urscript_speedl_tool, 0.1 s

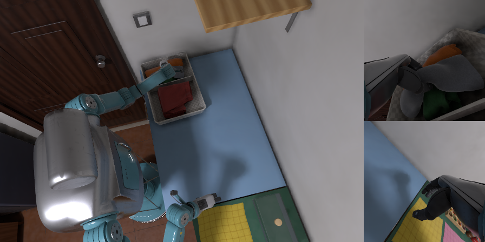R 36 1051 31, 10 99 4, 94 -11 32, 54, tips 15 12 125, 21 81 126, 4 81 125. L -187 1186 821, -5 99 11, 38 12 -92, 16, tips 14 -30 125, 21 -61 126, 4 -61 125. Base. Camera 2044, -7 93 37, 100 7 0

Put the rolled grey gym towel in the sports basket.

speedl(in_tool([0.000, 0.000, 0.000, 0.00, 0.00, 0.00]), a=5) # right
rq_move(112) # right
set_thumb([0.000, 0.000, 0.000]) # right
set_index([0.000, 0.000, 0.000]) # right
set_middle([0.000, 0.000, 0.000]) # right
speedl(in_tool([-0.006, -0.003, 0.021, 0.00, 0.01, 0.07]), a=5) # left
rq_move(253) # left
set_thumb([0.000, 0.000, 0.000]) # left
set_index([0.000, 0.000, 0.000]) # left
set_middle([0.000, 0.000, 0.000]) # left
set_base([0.000, 0.000, 0.00])
